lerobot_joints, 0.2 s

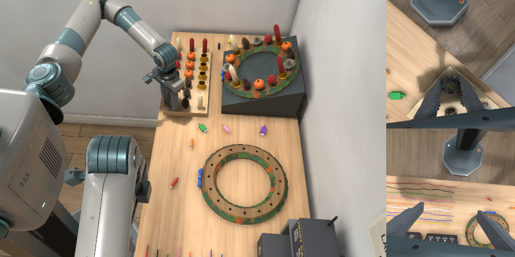R joints 114 30 -73 120 -57 103 -83, 412 -101 378, 0 0 -100, 0 100 0, 128. L joints 100 93 -113 131 -100 80 -89, 359 491 46, 0 0 -100, -80 60 0, 42. Torso joints 746. Base. Camera 578 -341 1091, -9 57 -82, 99 14 -1
{"right_j1.pos": 113.7, "right_j2.pos": 30.2, "right_j3.pos": -73.2, "right_j4.pos": 120.0, "right_j5.pos": -57.1, "right_j6.pos": 102.9, "right_j7.pos": -83.3, "right_grip.pos": 100, "left_j1.pos": 99.8, "left_j2.pos": 93.4, "left_j3.pos": -113.3, "left_j4.pos": 130.9, "left_j5.pos": -99.6, "left_j6.pos": 80.3, "left_j7.pos": -88.7, "left_grip.pos": 33, "t1.pos": 745.7, "forward.pos": 0.0, "left.pos": 0.0, "turn_left.pos": 0.0}

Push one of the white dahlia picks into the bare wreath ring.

{"right_j1.pos": 113.7, "right_j2.pos": 30.2, "right_j3.pos": -73.2, "right_j4.pos": 120.0, "right_j5.pos": -57.1, "right_j6.pos": 102.9, "right_j7.pos": -83.3, "right_grip.pos": 100, "left_j1.pos": 101.2, "left_j2.pos": 93.9, "left_j3.pos": -111.4, "left_j4.pos": 131.4, "left_j5.pos": -97.5, "left_j6.pos": 82.9, "left_j7.pos": -89.0, "left_grip.pos": 28, "t1.pos": 745.8, "forward.pos": -0.2, "left.pos": 0.2, "turn_left.pos": 0.0}
